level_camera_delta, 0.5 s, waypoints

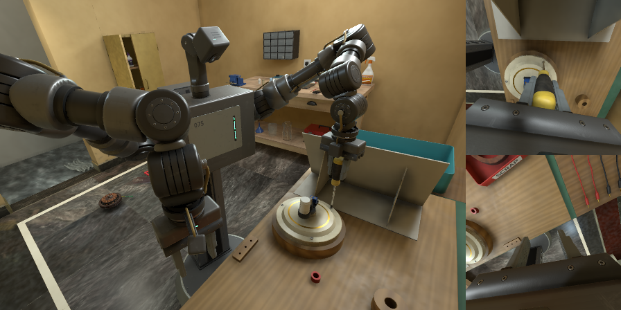R -98 387 289, 1 100 -1, -82 0 -57, 56. L 297 410 590, 0 100 0, 63 0 -78, 29. Base. Camera 634, -3 48 88, 100 7 0

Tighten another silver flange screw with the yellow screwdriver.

R500500500 L500503505499636500471 B500500500
